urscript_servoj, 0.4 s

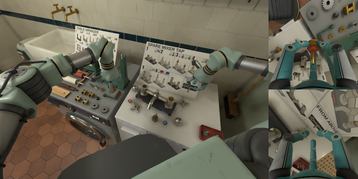R joints 93 89 -106 104 -122 76 -68, 404 -552 973, 23 -4 -97, -43 -90 -6, 26, tips 0 -21 146, 18 10 146, -18 11 147. L joints 87 -3 -91 64 -127 107 79, 544 -81 1004, 0 0 -100, 70 71 0, 24, tips 0 20 147, 18 -10 146, -17 -10 147. Torso joints 450. Base. Head -22 49. Camera 100 -33 1483, 61 -25 -76, -38 -93 0
servoj([1.6250, 1.5585, -1.8555, 1.8207, -2.1237, 1.3319, -1.1821]) # right
rq_move(208) # right
set_thumb([0.000, -0.021, 0.146]) # right
set_index([0.018, 0.010, 0.146]) # right
set_middle([-0.018, 0.011, 0.147]) # right
servoj([1.5157, -0.0559, -1.5850, 1.1170, -2.2122, 1.8599, 1.3801]) # left
rq_move(211) # left
set_thumb([0.000, 0.020, 0.147]) # left
set_index([0.018, -0.010, 0.146]) # left
set_middle([-0.017, -0.010, 0.147]) # left
set_torso([0.450])
set_base([0.000, 0.000, 0.0000])
set_head([-0.3869, 0.8497])

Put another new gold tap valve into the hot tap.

servoj([1.6195, 1.7075, -1.8294, 1.6322, -1.9720, 1.2058, -1.2581]) # right
rq_move(209) # right
set_index([0.019, 0.011, 0.146]) # right
set_middle([-0.018, 0.010, 0.147]) # right
servoj([1.5162, -0.0573, -1.5851, 1.1108, -2.2109, 1.8602, 1.3754]) # left
rq_move(238) # left
set_thumb([-0.001, 0.004, 0.139]) # left
set_index([0.001, 0.000, 0.137]) # left
set_middle([0.001, 0.003, 0.135]) # left
set_base([0.000, 0.000, 0.0005])
set_head([-0.3858, 0.8494])
